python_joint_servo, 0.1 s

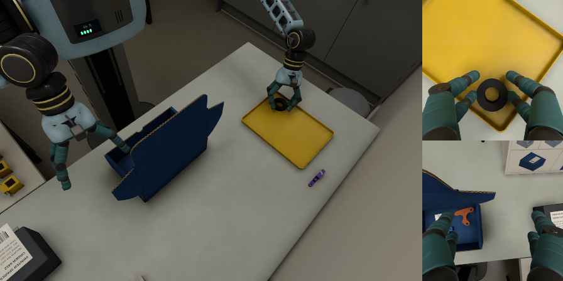R joints 109 57 -90 116 -95 88 -35, 497 -207 235, 41 -2 -91, 7 -100 6, 112, tips 19 -66 131, 19 66 131, -19 66 131, -19 -66 131. L joints 80 72 -93 82 -75 58 -132, 540 397 27, 28 -29 -91, -73 -69 0, 38, tips 19 27 131, 19 -27 131, -19 -32 132, -19 31 132. Torso joints 613. Base. Camera 820 -186 739, -37 35 -86, 61 79 6
right.servo_j([1.902, 0.988, -1.569, 2.022, -1.661, 1.544, -0.619])
right.gripper.move(0.112)
right.move_thumb(0.019, -0.066, 0.131)
right.move_index(0.019, 0.066, 0.131)
right.move_middle(-0.019, 0.066, 0.131)
right.move_ring(-0.019, -0.066, 0.131)
left.servo_j([1.390, 1.255, -1.623, 1.433, -1.312, 1.010, -2.312])
left.gripper.move(0.038)
left.move_thumb(0.019, 0.027, 0.131)
left.move_index(0.019, -0.027, 0.131)
left.move_middle(-0.019, -0.032, 0.132)
left.move_ring(-0.019, 0.031, 0.132)
torso.move(0.613)
base.move(0.000, 0.000, 0.000)

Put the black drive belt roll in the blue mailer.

right.servo_j([1.902, 0.989, -1.568, 2.024, -1.660, 1.545, -0.619])
left.servo_j([1.408, 1.265, -1.613, 1.448, -1.317, 1.033, -2.300])
left.move_thumb(0.019, 0.028, 0.131)
left.move_middle(-0.019, -0.019, 0.130)
left.move_ring(-0.019, 0.020, 0.131)
